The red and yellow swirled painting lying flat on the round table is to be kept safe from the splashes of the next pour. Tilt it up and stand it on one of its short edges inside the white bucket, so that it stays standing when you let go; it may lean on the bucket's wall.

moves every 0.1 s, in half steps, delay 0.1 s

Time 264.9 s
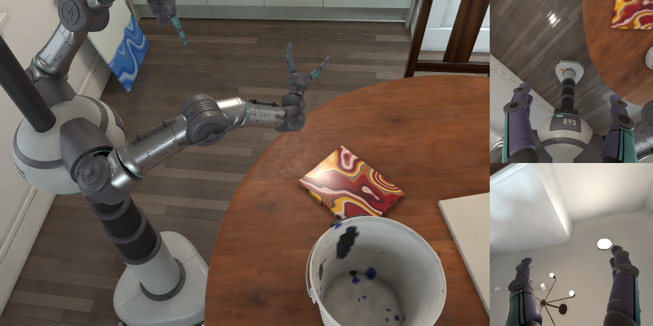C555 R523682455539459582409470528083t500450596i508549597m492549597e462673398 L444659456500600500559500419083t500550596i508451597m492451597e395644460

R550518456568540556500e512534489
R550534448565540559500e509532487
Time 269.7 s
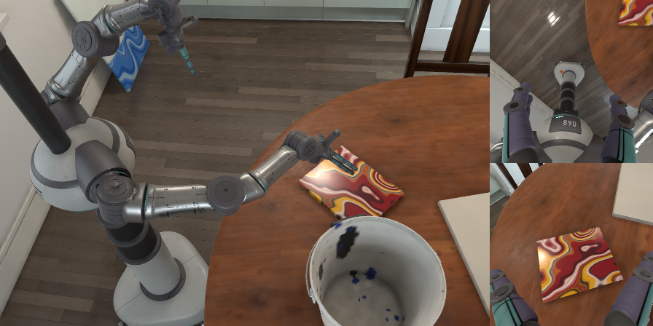C555 R541746425565569532549495413083t500427579i508573580m492573580e468717379 L443683456500600500559500419083t500550596i508451597m492451597e394666461

R499540501e500540500 L500540500e500540500
R500536500e500538500 L500536500e500540497
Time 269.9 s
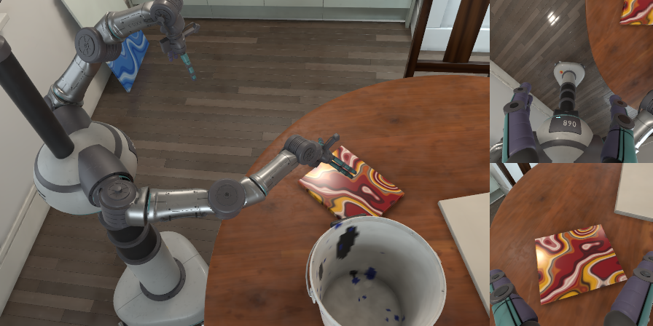C555 R541749425564569532549495413083t500427579i508573580m492573580e468720379 L443686456500600500559500419083t500550596i508451597m492451597e394668461

R500538500e500538500 L500540500e499538501
R499538499e500538500 L497540500e499538501
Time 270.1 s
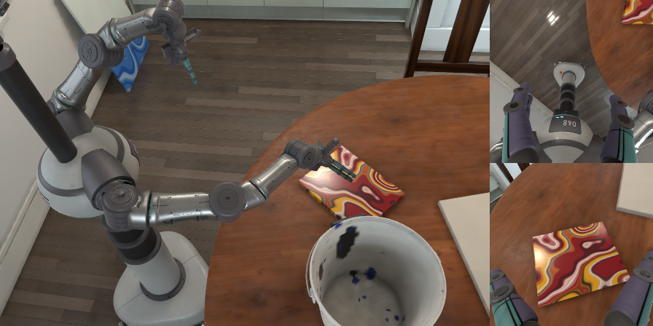C555 R541755425565569532549495413083t500427579i508573580m492573580e468726379 L444692456500600500559500419083t500550596i508451597m492451597e394674461

R500540500e500540500 L497540500e500540500
R500542500e500542500 L500540500e500542500
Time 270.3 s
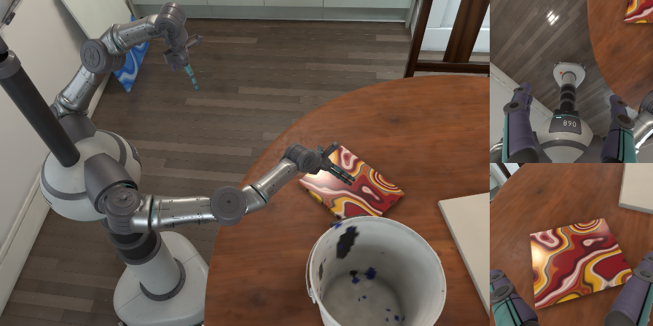C555 R541759425565569532549495413083t500427579i508573580m492573580e468730379 L443696456500600500559500419083t500550596i508451597m492451597e394679461

R500538500e500540500 L500538500e501540499
R499536499e500540500 L500538500e501540499
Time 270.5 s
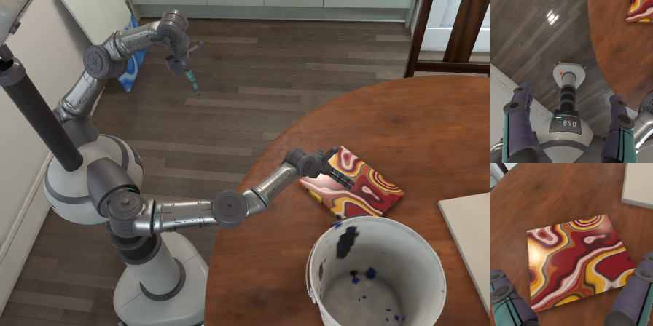C555 R541763425565569532549495413083t500427579i508573580m492573580e468733379 L443700456500600500559500419083t500550596i508451597m492451597e394681461

R499536499e500540500 L499538499e501540499
R500540500e500540500 L499540499e500540500
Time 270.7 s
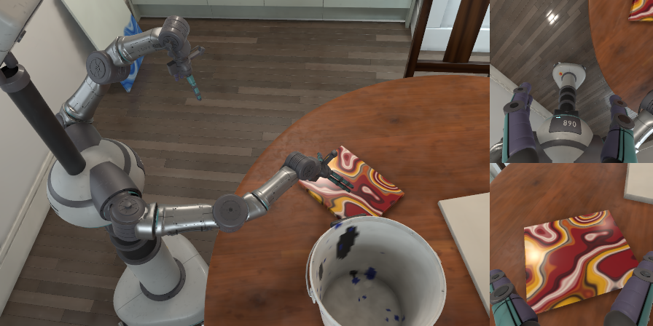C555 R541767425564569532549495413083t500427579i508573580m492573580e468737379 L443704456500600500559500419083t500550596i508451597m492451597e394686461

R500540500e500540500 L500540500e500542500
R500540500e500540500 L499540501e500540500
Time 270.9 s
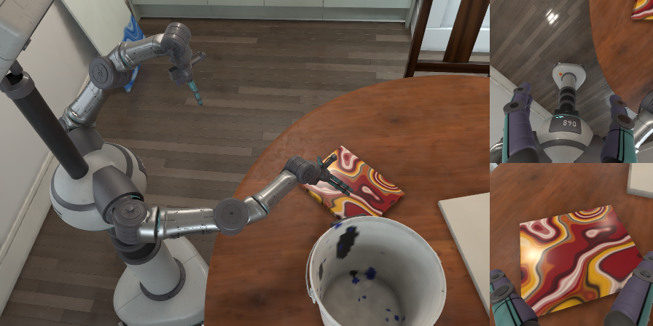C555 R541771425565569532549495413083t500427579i508573580m492573580e468742379 L443708456500600500559500419083t500550596i508451597m492451597e394690461

R500540500e500542500 L500540500e500540500
R499536501e500540500 L500536500e501540499
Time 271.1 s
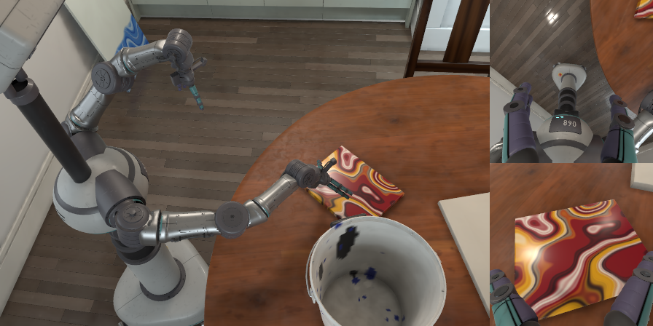C555 R541777425565569532549495413083t500427579i508573580m492573580e468749379 L443714456500600500559500419083t500550596i508451597m492451597e394697461

R500532500e500536500 L499532499e503540494
R500524500e501532499 L499526499e508544485
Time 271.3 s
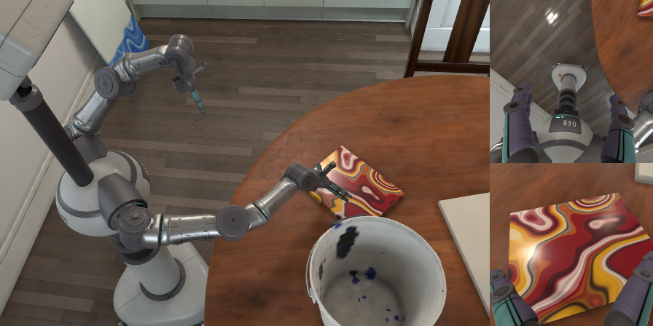C555 R541781425565569532549495413083t500427579i508573580m492573580e468753379 L443718456500600500559500419083t500550596i508451597m492451597e395701461

R499516499e501522499 L500516500e507530490
R499508499 Le503512497
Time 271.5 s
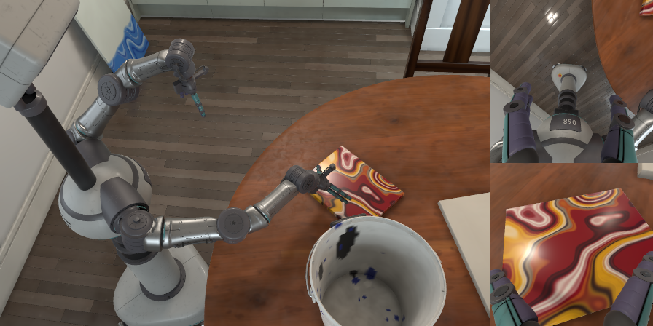C555 R541783425565569532549495413083t500427579i508573580m492573580e468754379 L443720456500600500559500419083t500550596i508451597m492451597e395704460

hold
hold
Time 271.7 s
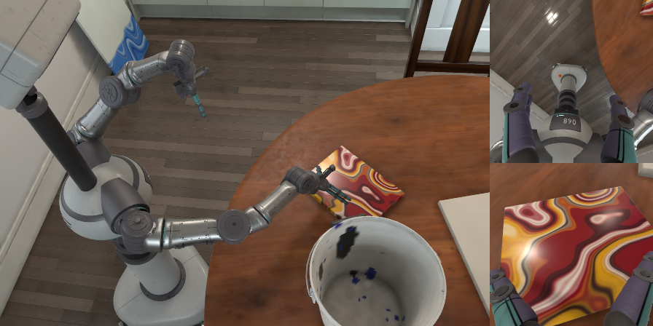C555 R541783425565569532549495413083t500427579i508573580m492573580e468756379 L443720456500600500559500419083t500550596i508451597m492451597e396705459

hold
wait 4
R501510499
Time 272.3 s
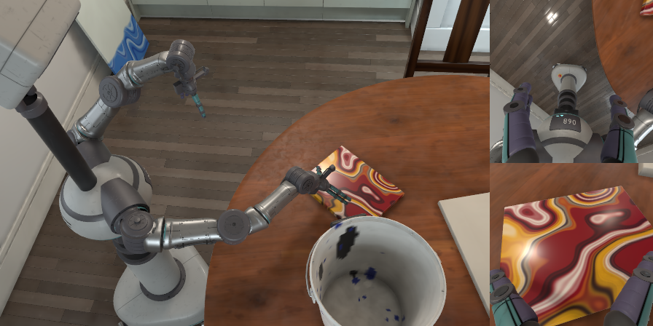C555 R541783425565569532549495413083t500427579i508573580m492573580e468756379 L444720456500600500559500419083t500550596i508451597m492451597e396705459

R504522498
R504534498
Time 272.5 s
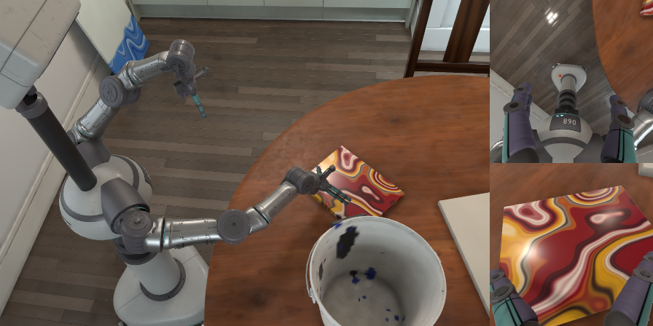C555 R541784425565569532549495413083t500427579i508573580m492573580e468756379 L443720456500600500559500419083t500550596i508451597m492451597e396705459

R501538499500502500500
R500530500
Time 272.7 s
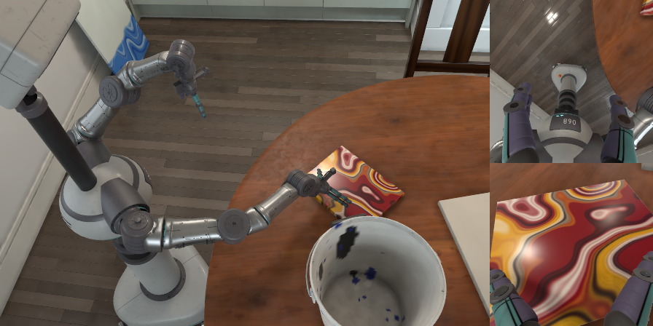C555 R542789424565569532549495413083t500427579i508573580m492573580e467758380 L444720456500600500559500419083t500550596i508451597m492451597e396705459

R500520500
R493512502500498500500
